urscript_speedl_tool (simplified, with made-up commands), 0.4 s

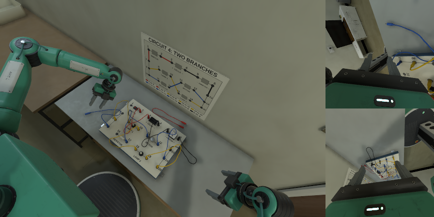R 251 643 77, -31 89 34, -74 0 -68, 90. L -325 738 475, -57 70 -43, 73 67 13, 45. Base. Camera 898, 5 84 53, 100 -6 0

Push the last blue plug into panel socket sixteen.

right: speedl(in_tool([-0.001, 0.000, 0.000, 0.00, 0.00, 0.00]), a=5)
right: rq_move(45)
left: speedl(in_tool([0.065, -0.046, 0.052, 0.20, 0.07, 1.20]), a=5)
left: rq_move(150)
set_base([0.000, 0.000, 0.000])
